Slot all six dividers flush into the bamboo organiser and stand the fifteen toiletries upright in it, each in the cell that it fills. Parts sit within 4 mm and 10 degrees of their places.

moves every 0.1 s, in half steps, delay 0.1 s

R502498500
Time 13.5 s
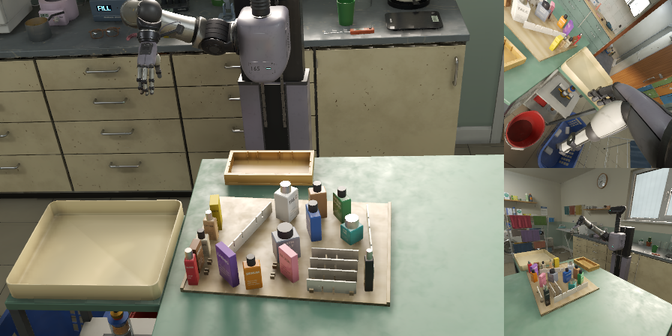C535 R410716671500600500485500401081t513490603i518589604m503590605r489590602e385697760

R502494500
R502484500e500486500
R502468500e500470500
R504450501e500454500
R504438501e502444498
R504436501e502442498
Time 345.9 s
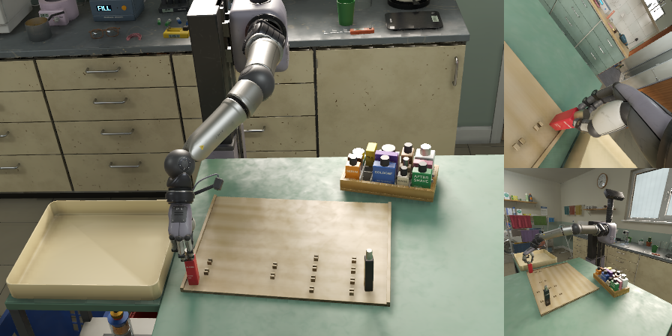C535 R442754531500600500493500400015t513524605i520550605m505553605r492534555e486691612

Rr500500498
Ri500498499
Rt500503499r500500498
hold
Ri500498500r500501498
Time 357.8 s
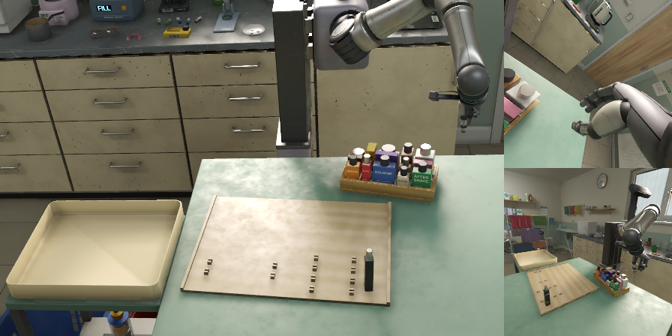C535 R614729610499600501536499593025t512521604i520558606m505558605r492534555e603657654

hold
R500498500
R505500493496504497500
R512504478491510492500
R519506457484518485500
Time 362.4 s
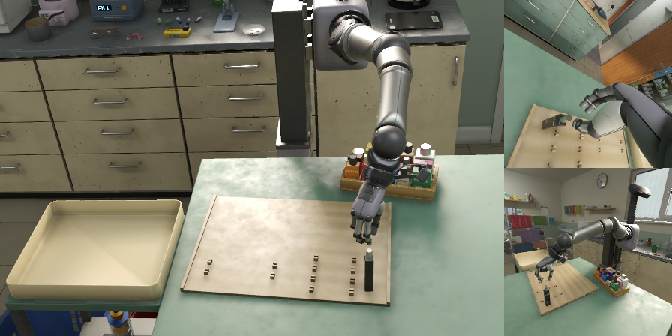C535 R543738519500600500440500420021t513523604i520556605m505556605r492534556e567677611

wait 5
R502498502
hold
R502498502
hold
hold
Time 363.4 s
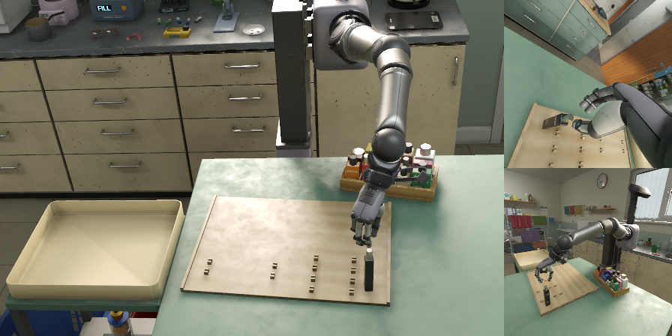C535 R543739519500600500440500420021t513522604i520556605m505556605r492534556e567677611

R502520502500498502500
R502540502
R499556504
R500556502
R499538504
R500518502
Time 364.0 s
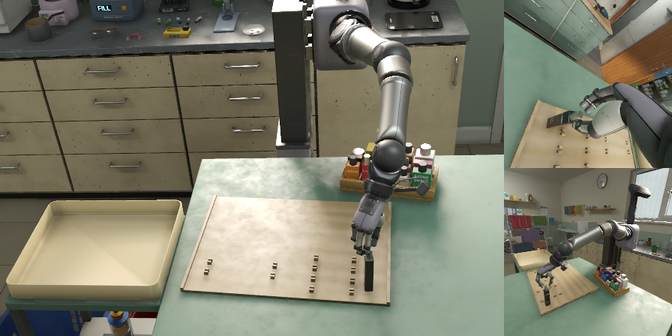C535 R543747519499600500441500419021t513522604i520556605m505556605r492534556e567681610

hold
hold
hold
Rt500505500i500495500m500496500
hold
Rt500505500i500494500m500495500
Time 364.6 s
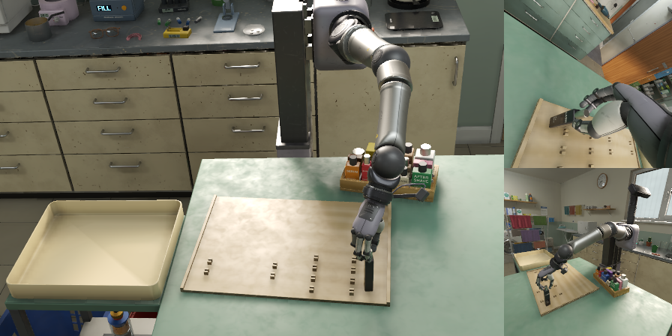C535 R543750519499600500441500419020t513523605i520555606m505556605r492534556e566683610

Rt500505500i500494500m500495500
Rt500504500i500494500m500495500
Rt500499500i500494500m500495500
Rt500504499i499498499m500499499r500500499
Rr500500498
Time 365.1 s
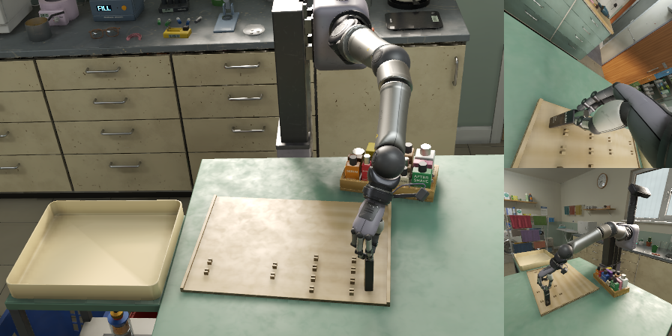C535 R543750519499600500441500419008t513527605i520547606m505549606r492534556e566683610

hold
Rt501504499r500500498
hold
hold
hold
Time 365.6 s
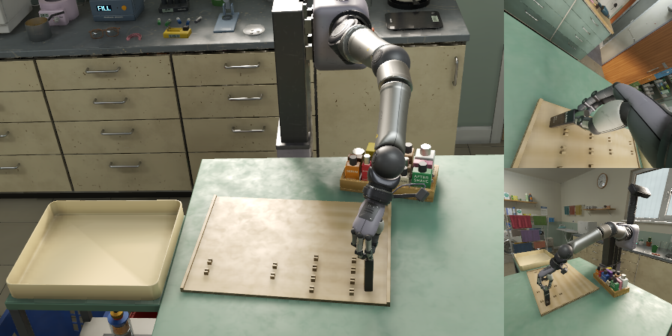C535 R543750519499600500441500419008t513528605i520549606m505550605r492534553e566683610

hold
R501484504
R501464504
R501436504
R500416502
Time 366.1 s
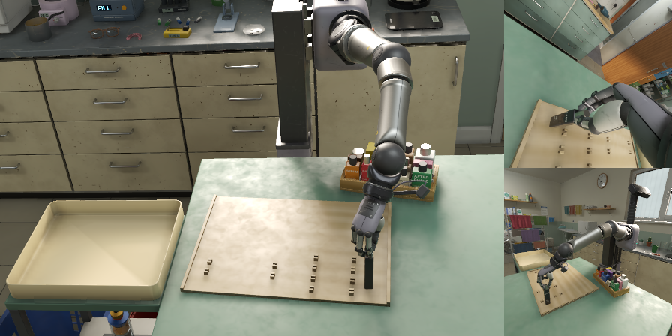C535 R543747519499600500441500419008t513528605i520549606m505550605r492534553e567681610

R502402502
R500398502
R501396506500502500500
R502398512500504500500
R505410531500514500500
